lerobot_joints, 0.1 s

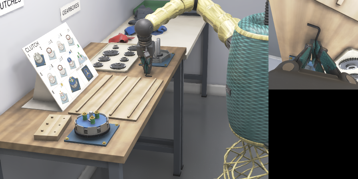R joints 147 76 37 134 95 99 -19, 479 -430 23, -9 -26 -96, 94 -33 0, 5. Torso joints 484. Base. Camera 714 1639 793, -7 -92 -39, -100 9 -3
{"j1.pos": 147.3, "j2.pos": 76.2, "j3.pos": 36.5, "j4.pos": 134.0, "j5.pos": 95.2, "j6.pos": 99.1, "j7.pos": -19.4, "grip.pos": 4, "t1.pos": 483.8, "forward.pos": 0.0, "left.pos": 0.0, "turn_left.pos": 0.0}

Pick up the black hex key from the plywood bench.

{"j1.pos": 146.8, "j2.pos": 76.1, "j3.pos": 36.2, "j4.pos": 133.9, "j5.pos": 94.7, "j6.pos": 98.6, "j7.pos": -19.0, "grip.pos": 0, "t1.pos": 483.3, "forward.pos": 0.0, "left.pos": 0.0, "turn_left.pos": 0.0}
